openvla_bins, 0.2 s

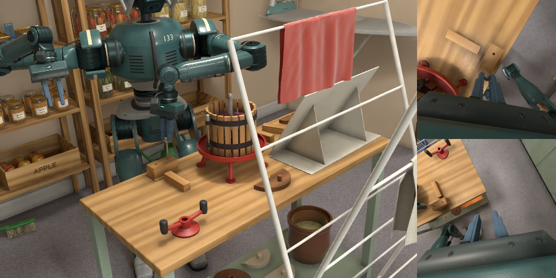R -474 -115 1455, 22 97 5, -90 22 -38, 26. L -138 -9 1551, -4 95 32, -82 -21 53, 12. Base. Camera 768, -5 -91 -42

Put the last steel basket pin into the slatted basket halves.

128 128 128 128 128 128 61 128 123 126 128 128 128 0 128 128 128
